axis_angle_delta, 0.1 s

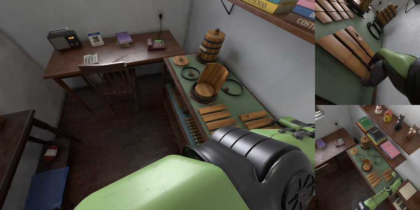R 37 -783 817, -5 -23 -97, 98 -18 -1, 25, tips 15 19 124, 15 74 125, 6 44 73, -10 40 66. Base. Camera 114 -29 1447, 50 -22 -84, -41 -91 0

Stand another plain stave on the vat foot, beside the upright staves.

position: 0.0 0.0 -0.7; rotation: -1.00 0.10 0.00 1.6; gripper: 2.5; thumb: 0.0 -0.2 0.0; index: 0.0 0.1 0.0; middle: 0.0 -0.1 0.1; ring: 0.0 0.0 0.1
base: 0.0 0.0 0.0
